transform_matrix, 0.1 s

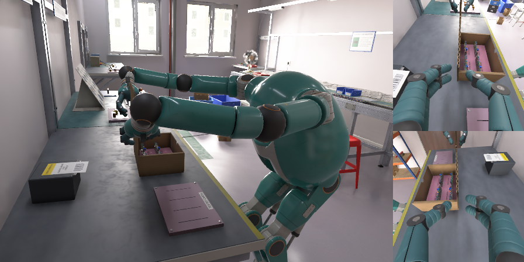R 658 -172 157, 2 82 -57, 100 -3 0, 26, tips 0 -22 145, 12 21 146, -12 21 146. L 666 158 157, -2 -81 -58, -100 2 0, 26, tips 0 22 146, 12 -21 147, -12 -21 147. Base. Camera 758 954 440, -31 -90 -31, -95 32 4
right matrix: 0.013 1.000 0.024 0.658 0.568 -0.027 0.823 -0.172 0.823 0.003 -0.568 0.157; gripper: 0.026; thumb: 0.000 -0.022 0.145; index: 0.012 0.021 0.146; middle: -0.012 0.021 0.146
left matrix: -0.010 -1.000 -0.019 0.666 -0.581 0.021 -0.814 0.158 0.814 0.003 -0.581 0.157; gripper: 0.026; thumb: 0.000 0.022 0.146; index: 0.012 -0.021 0.147; middle: -0.012 -0.021 0.147
base: 0.000 0.000 0.000

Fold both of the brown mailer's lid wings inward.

right matrix: 0.012 1.000 0.024 0.659 0.567 -0.027 0.823 -0.160 0.823 0.004 -0.567 0.149
left matrix: -0.015 -1.000 -0.026 0.666 -0.581 0.030 -0.813 0.149 0.814 0.003 -0.581 0.151
